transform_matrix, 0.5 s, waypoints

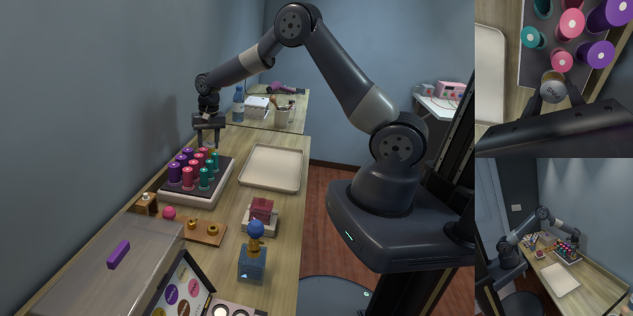R 494 -368 897, 1 0 -100, 99 15 1, 46. Base. Camera 527 545 1344, -13 -87 -48, -99 13 4
matrix: -0.154 0.988 0.009 0.494 0.988 0.154 -0.003 -0.368 -0.004 0.009 -1.000 0.897; gripper: 0.046
base: 0.000 0.000 0.000

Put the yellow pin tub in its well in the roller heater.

matrix: -0.154 0.988 0.009 0.494 0.988 0.154 -0.003 -0.368 -0.004 0.009 -1.000 0.896; gripper: 0.061
